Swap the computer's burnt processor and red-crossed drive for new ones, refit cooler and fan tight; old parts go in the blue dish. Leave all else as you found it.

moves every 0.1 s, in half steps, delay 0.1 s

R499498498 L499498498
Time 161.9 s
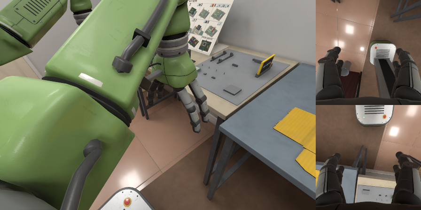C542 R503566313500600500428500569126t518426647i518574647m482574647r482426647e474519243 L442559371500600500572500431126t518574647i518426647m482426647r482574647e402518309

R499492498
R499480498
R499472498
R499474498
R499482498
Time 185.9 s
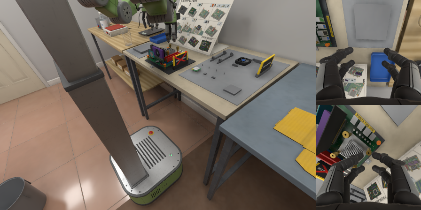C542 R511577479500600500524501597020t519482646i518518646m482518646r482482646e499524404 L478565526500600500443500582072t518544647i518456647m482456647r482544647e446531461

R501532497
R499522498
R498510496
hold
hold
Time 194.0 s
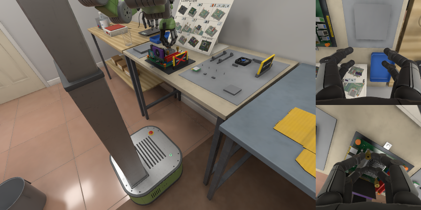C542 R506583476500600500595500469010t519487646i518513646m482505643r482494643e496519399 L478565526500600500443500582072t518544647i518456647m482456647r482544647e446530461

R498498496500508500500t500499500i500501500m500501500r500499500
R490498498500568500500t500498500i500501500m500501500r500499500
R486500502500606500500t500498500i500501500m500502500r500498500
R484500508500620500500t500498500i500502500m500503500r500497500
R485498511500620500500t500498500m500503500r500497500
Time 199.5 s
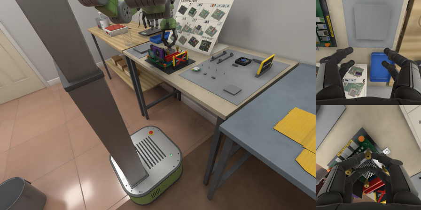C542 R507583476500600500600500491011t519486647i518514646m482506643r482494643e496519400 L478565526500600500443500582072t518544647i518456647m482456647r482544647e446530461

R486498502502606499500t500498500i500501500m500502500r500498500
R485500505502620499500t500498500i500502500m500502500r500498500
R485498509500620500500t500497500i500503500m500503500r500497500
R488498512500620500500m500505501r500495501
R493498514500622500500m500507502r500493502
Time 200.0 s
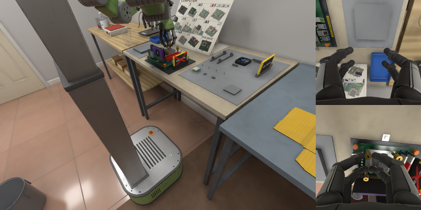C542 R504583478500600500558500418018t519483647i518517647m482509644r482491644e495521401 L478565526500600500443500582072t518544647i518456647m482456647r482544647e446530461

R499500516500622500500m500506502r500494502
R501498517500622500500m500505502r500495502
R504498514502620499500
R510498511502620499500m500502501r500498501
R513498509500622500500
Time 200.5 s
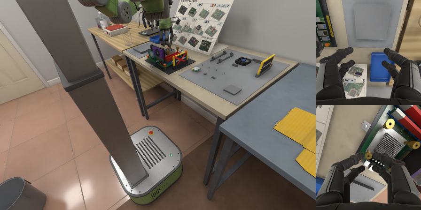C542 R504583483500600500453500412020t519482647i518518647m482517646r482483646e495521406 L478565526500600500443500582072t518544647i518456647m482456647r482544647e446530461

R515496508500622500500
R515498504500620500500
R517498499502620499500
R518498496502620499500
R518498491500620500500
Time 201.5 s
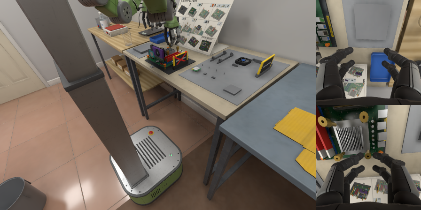C542 R512583482500600500458500591020t519482647i518518647m482518647r482482647e499524406 L478565526500600500443500582072t518544647i518456647m482456647r482544647e446530461

R500498482500598500500t500504500i500495500m500496500r500504500
R499498489500552500500t500503501i500497501m500497501r500503501
Rt500501500i500498500m500500501r500500501
Rt500506497i500490496m500492497r500508497
Rt500511495i500483492m500485493r500515493
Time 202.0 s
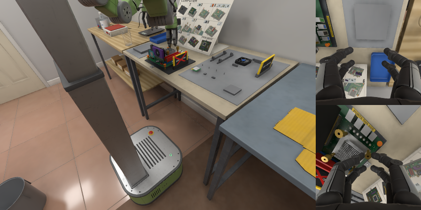C542 R512583480500600500524500597013t518485647i518514647m482512646r482488646e499526404 L478565526500600500443500582072t518544647i518456647m482456647r482544647e446530461

Rt500512494i500482491m500485492r500515492
Rt500514494i500481491m500488494r500512494
R500498500502478499500i500482492
R501498506502432499500
R499498512500396500500t500513495
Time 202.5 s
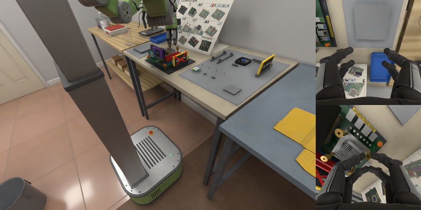C542 R512583480500600500518500598010t518487646i518512646m482506643r482494643e499526404 L478565526500600500443500582072t518544647i518456647m482456647r482544647e446530461

R494498516500382500500
R492498515500378500500
R487498510500378500500
R485498509502378499500
R483496506502378499500
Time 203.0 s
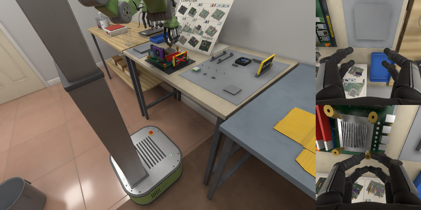C542 R510583484500600500424500565010t519487646i518512646m482506643r482494643e498523407 L478565526500600500443500582072t518544647i518456647m482456647r482544647e446530461

R482498500500380500500
R481498498500380500500
R481498493500380500500
R484498490500378500500
R485498487500378500500
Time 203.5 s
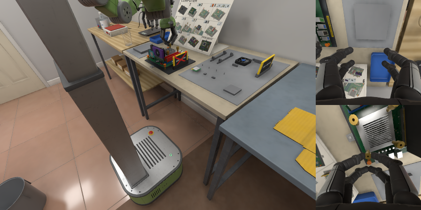C542 R506583485500600500408500462010t519487646i518512646m482506643r482494643e496521407 L478565526500600500443500582072t518544647i518456647m482456647r482544647e446530461

R488498484500380500500
R491498482500378500500
R495498480500378500500
R500498480500380500500
R503498479500380500500e502490486 Le501502502
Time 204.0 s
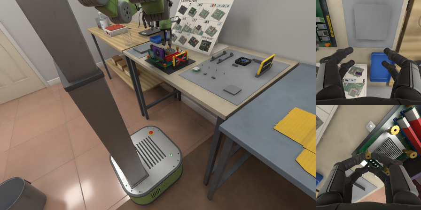C542 R503583481500600500493500400010t519487646i518513646m482506643r482494643e495522404 L478565526500600500443500582072t518544647i518456647m482456647r482544647e446530461

R507498481500378500500
R510498484500378500500
R513498485500378500500
R515498489500380500500
R514498493500402500500t500507497i500489495m500494497r500506497
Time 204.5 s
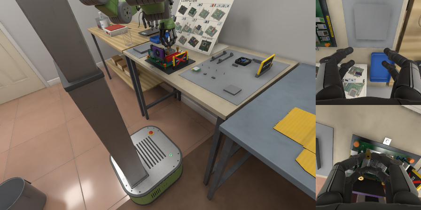C542 R505583477500600500586500449010t519487646i518513646m482506643r482494643e496520400 L478565526500600500443500582072t518544647i518456647m482456647r482544647e446531461

R506498495500448500500t500501500i500499500m500499500r500501500
R498498496500508500500t500499500i500501500m500501500r500499500
R489498501500568500500t500499500i500501500m500501500r500499500
R485498505500606500500t500498500i500501500m500502500r500498500
R484500508500620500500t500498500i500502500m500502500r500498500
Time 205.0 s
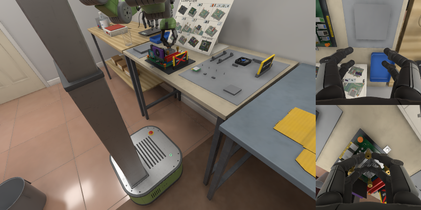C542 R506583476500600500595500470014t519485647i518515646m482507644r482493644e496520399 L478565526500600500443500582072t518544647i518456647m482456647r482544647e446531461

R486500509500620500500i500502500m500502500r500498500
R490498511500620500500m500502500r500498500
R493498514500620500500t500499500m500505501r500495501
R496498515500622500500t500499500i500501500m500507502r500493502
R501498515500622500500t500499500m500506502r500494502
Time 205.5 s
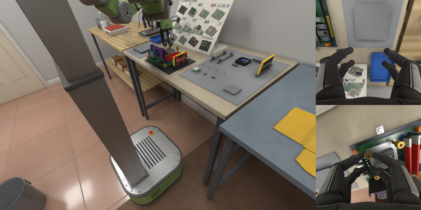C542 R503583480500600500517500401018t519483647i518517647m482511644r482489644e495521403 L478565526500600500443500582072t518544647i518456647m482456647r482544647e446531461

R507498514502620499500m500505502r500495502
R510498513502620499500
R511498510500620500500t500499500
R514498507500622500500
R517498503500622500500
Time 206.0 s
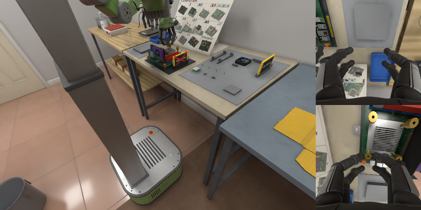C542 R505583484500600500420500441020t519482647i518518647m482518646r482482646e496520407 L478565526500600500443500582072t518544647i518456647m482456647r482544647e446531461

R518498500502620499500
R518498496502620499500
R517498490500620500500
R515498489500622500500
R513498485500622500500
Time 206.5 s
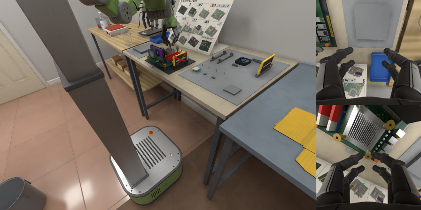C542 R510583484500600500411500545021t519481647i518518647m482518646r482482646e498521408 L478565526500600500443500582072t518544647i518456647m482456647r482544647e446531461

R509498482500620500500
R506498480500620500500t500501500i500498500m500499500r500501500
R503500479500620500500t500505499i500492498m500493498r500507498
R500500482500598500500t500504500i500496500m500496500r500504500
R500498491502552499500t500504500i500496500m500496500r500504500
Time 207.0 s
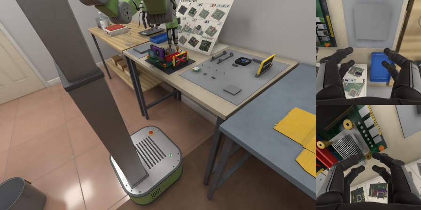C542 R512583480500600500501500600017t519483646i518516646m482516646r482484646e499525404 L478565526500600500443500582072t518544647i518456647m482456647r482544647e446531461

Rt500499500i500500501m500502501r500498501
R498498496500500500500t500505498i500493497m500495498r500505498
Rt500510495i500486493m500487494r500513494
Rt500513495i500481491m500483492r500517492
R501498497
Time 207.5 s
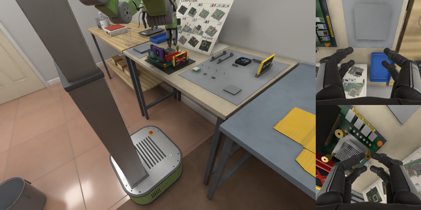C542 R512583479500600500524500597011t519486646i518513646m482508644r482492644e499526403 L478565526500600500443500582072t518544647i518456647m482456647r482544647e446531461

Rt500512495i500481492
hold
Rr500510496
R502498495
hold
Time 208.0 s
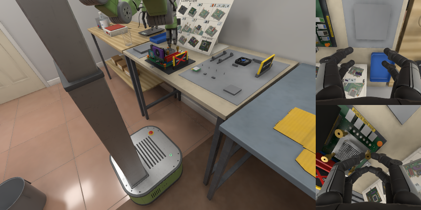C542 R512583480500600500523500597010t519487646i518512646m482506643r482494643e499526403 L478565526500600500443500582072t518544647i518456647m482456647r482544647e446531461

hold
hold
R500498504500452500500
R500498513500402500500
R496498515500380500500
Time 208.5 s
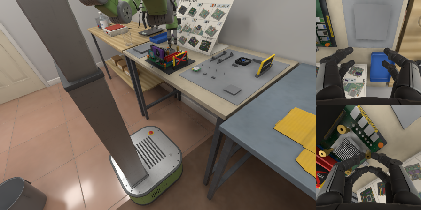C542 R512583480500600500500500600010t519487646i518512646m482506643r482494643e499526404 L478565526500600500443500582072t518544647i518456647m482456647r482544647e446531461

R493498514500378500500
R488498512500378500500
R486498509500380500500
R483496506500380500500
R482498504501378502500
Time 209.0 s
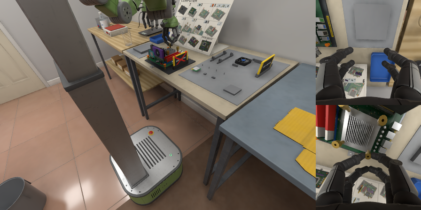C542 R510583484500600500411500545010t519487646i518512646m482506643r482494643e498522408 L478565526500600500443500582072t518544647i518456647m482456647r482544647e446531461

R482498500501378502500
R482496495502378499500
R482498491502378499500
R485498487500380500500
R488498484500380500500
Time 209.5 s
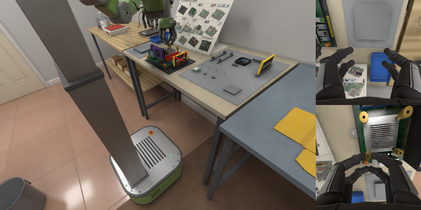C542 R505583484500600500420500440010t519487646i518512646m482506643r482494643e496521407 L478565526500600500443500582072t518544647i518456647m482456647r482544647e446531461

R490498483500380500500
R493498481500378500500
R497498479500378500500
R501498479500378500500
R507498481500380500500
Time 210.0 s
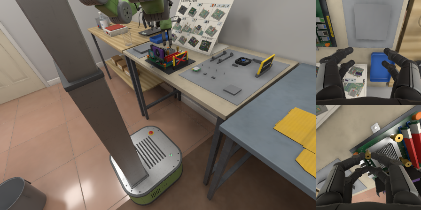C542 R503583479500600500518500402010t519487646i518512646m482506643r482494643e495522403 L478565526500600500443500582072t518544647i518456647m482456647r482544647e446531461

R509498482500380500500
R513498485500378500500
R515498489500378500500
R514498491500388500500t499509497i500486494m500492497r500508497
R508498494500430500500t500503499i500495498m500497499r500503499
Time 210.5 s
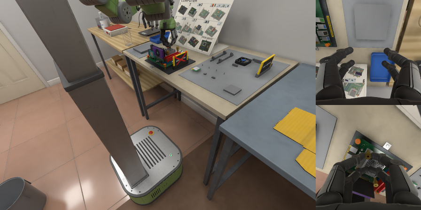C542 R507583476500600500596500471010t519487646i518512646m482506643r482494643e496521399 L478565526500600500443500582072t518544647i518456647m482456647r482544647e446531461

R503498496500482500500t500499500i500501500m500501500r500499500
R493498499500544500500i500501500r500499500
R486498502500594500500t500498500i500501500m500502500r500498500
R483500506500618500500t500498500i500502500m500502500r500498500
R484500508500622500500r500498500
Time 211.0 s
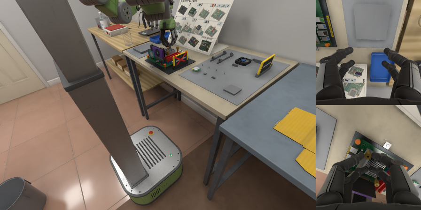C542 R506583477500600500586500449015t519484646i518515647m482508643r482492644e496521400 L478565526500600500443500582072t518544647i518456647m482456647r482544647e446531461

R488498512500620500500t500500499
R493498514500620500500t500500499i500502500m500504501r500495501
R496498515500622500500t500499500i500502500m500506502r500493502
R498498514500622500500i500502500m500506502
R504498514502622499500m500505502r500495502
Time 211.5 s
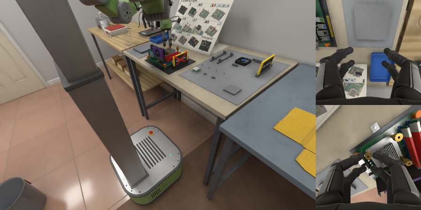C542 R503583481500600500493500400019t519483646i518517647m482513645r482486645e495521403 L478565526500600500443500582072t518544647i518456647m482456647r482544647e446531461

R509498514502622499500m500504501
R512498512500620500500r500498501
R513498509500620500500m500502501r500498500
R516498506500622500500t499499501
R516498501500622500500r500499500
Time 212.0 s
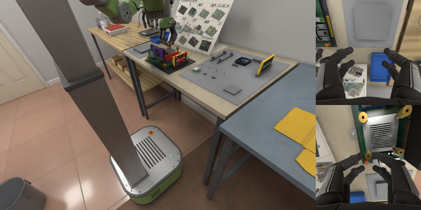C542 R506583485500600500408500462020t519482646i518518647m482518646r482482646e496521407 L478565526500600500443500582072t518544647i518456647m482456647r482544647e446531461

R518496496500622500500
R518498491500620500500
R517498490502620499500
R514498487500622500500
R510498484500620500500
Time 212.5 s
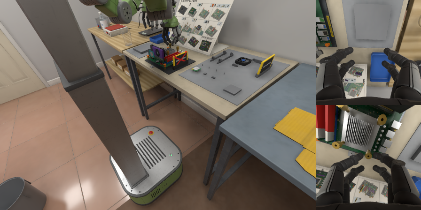C542 R511583484500600500425500566021t518481647i518518647m482519647r482481646e498522407 L478565526500600500443500582072t518544647i518456647m482456647r482544647e446531461

R509500481500620500500t500503500i500498500m500497500r500502500
R503500479500620500500t500504499i500496499m500495499r500504499
R501498479500614500500t500507498i500490497m500490497r500510497
R500498487500570500500t500504500i500496500m500496500r500504500
R499498494500526500500t500499501i500502501m500498501r500502501
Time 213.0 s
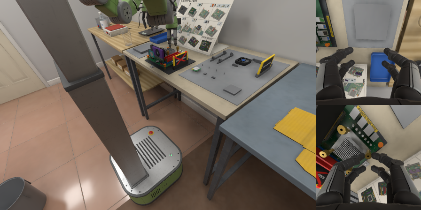C542 R512582479500600500519500598012t518486646i518514646m482512645r482488645e499526403 L478565526500600500443500582072t518544647i518456647m482456647r482544647e446531461

Rt500502499i500497499m500499500r500500501
Rt500507496i500488495m500491495r500508496
Rt500513494i500482492m500484492r500515492
Ri500482492m500486493r500514493
Rt501513495
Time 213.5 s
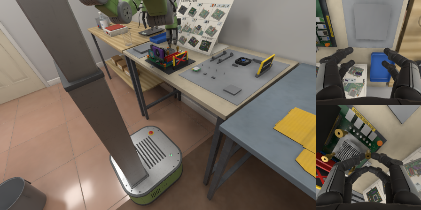C542 R512583479500600500524500597010t518487646i518513645m482505643r482493643e499526403 L478565526500600500443500582072t518544647i518456647m482456647r482544647e446531461

hold
hold
R496498497t500512495
hold
hold
R499498498
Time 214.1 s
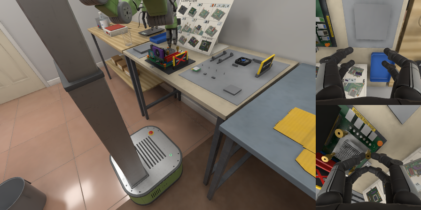C542 R512583479500600500524500597010t518487646i518513645m482505643r482493643e499526403 L478565526500600500443500582072t518544647i518456647m482456647r482544647e446531461

hold
R498498501500472500500
R500498509500426500500
R498498514500392500500
R494498516500380500500
R489498514500380500500
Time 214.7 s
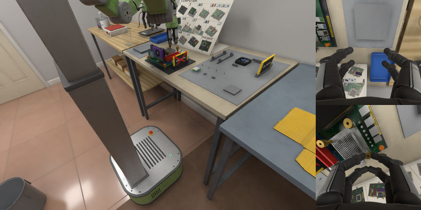C542 R512583481500600500478500598010t519487646i518513645m482505643r482493643e499524405 L478565526500600500443500582072t518544647i518456647m482456647r482544647e446531461

R485498511501378502500
R484498508501378502500
R482498504502380499500
R480496500502378499500
R480496496500380500500
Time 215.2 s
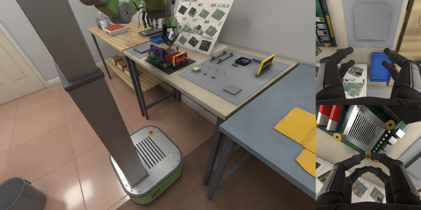C542 R509583485500600500403500524010t519487646i518513645m482505643r482493643e498521408 L478565526500600500443500582072t518544647i518456647m482456647r482544647e446531461

R481494491500380500500
R483494488500378500500
R486494484500378500500
R490494483500378500500i501482493
R493494481500380500500i501482492
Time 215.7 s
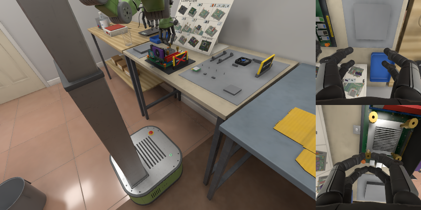C542 R504582483500600500435500424010t519487646i518513646m482505643r482493643e496521406 L478565526500600500443500582072t518544647i518456647m482456647r482544647e446531461

R497494479500380500500i501482492
R498498481500404500500i501482492
R499498489500452500500i501482492
Ri502482492
Ri502482492
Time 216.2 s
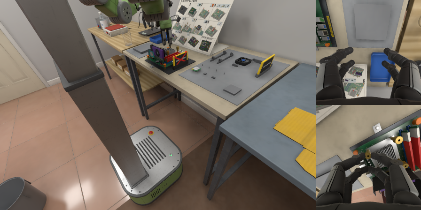C542 R503582479500600500517500401010t519487646i518513646m482505643r482493643e495522402 L478565526500600500443500582072t518544647i518456647m482456647r482544647e446531461

Ri502482492
R499496498i502482492
Ri502482492
R501492497i502482492
R501482497i502482492
R499468498i502482492
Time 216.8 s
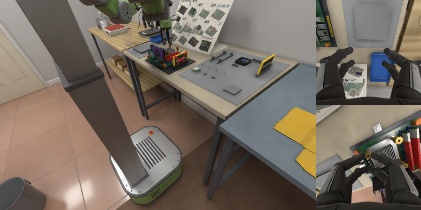C542 R503581480500600500517500401010t519487646i518513646m482505643r482493643e495521402 L478565526500600500443500582072t518544647i518456647m482456647r482544647e446531461

R498458496i502482492
R502454495i502482492
R506452489i502482492
R515458480500504500500i502482492
R525472468500510500500t499512495i502482492
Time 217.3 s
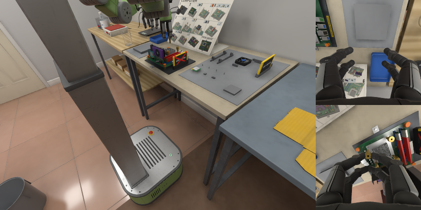C542 R504571479500600501517501401010t519487646i518513646m482505643r482493643e495519402 L478565526500600500443500582072t518544647i518456647m482456647r482544647e446531461

R539486455498526501500i503482492
R551496440498548501500i503482492
R562500429497566499500i503482492
R567502422497574499500i503482492
R569500421500578500500i503482492
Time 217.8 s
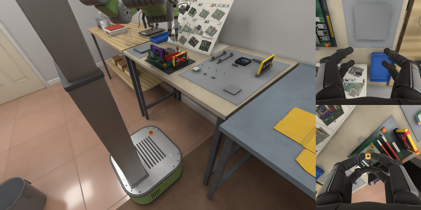C542 R515567467500600501484501401010t518487646i518513646m482505643r482493643e499522393 L478565526500600500443500582072t518544647i518456647m482456647r482544647e446531461

R569502421500578500500i503482492
R567502422497578499500i503482492
R569502421497580499500i503482492
R569500421497580499500i503482492
R570502418498578501500i502482492
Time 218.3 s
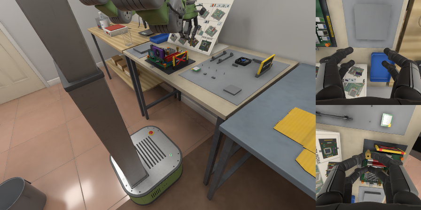C542 R533567446500600501424501436010t518487646i518513646m482505643r482493643e502528379 L478565526500600500443500582072t518544647i518456647m482456647r482544647e446531461

R571502420498578501500i502482492
R569502421497578499500i502482492
R569502421497578499500i502482492
R569502421497578499500i502482492
R567502422500576500500i502482492
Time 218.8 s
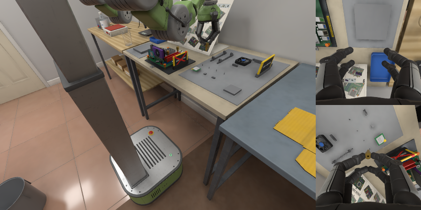C542 R551568426500600501400500501010t518487646i518513646m482505643r482493643e505531370 L478565526500600500443500582072t518544647i518456647m482456647r482544647e446531461

R564502425500570500500i502482492
R555508434497552499500i502482492
R544518448497526499500i502482492
R529534464i502482492
R518548478i502482492
